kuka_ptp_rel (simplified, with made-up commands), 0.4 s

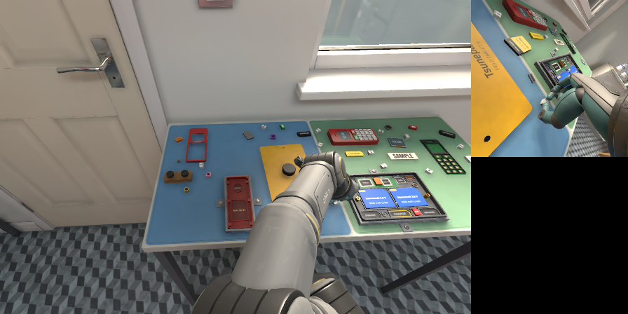R joints 67 -37 51 144 -4 40 60, 315 -120 807, 0 0 -100, 27 -96 0, 3, tips 15 27 91, 16 47 92, 5 37 54. Torso joints 355. Base. Head -3 48. Camera 18 155 1326, 67 -4 -74, -5 -100 0

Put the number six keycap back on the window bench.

PTP_REL {A1 -0.04, A2 -0.05, A3 0.18, A4 0.27, A5 0.04, A6 -0.21, A7 0.19}
GRIP(0.2)
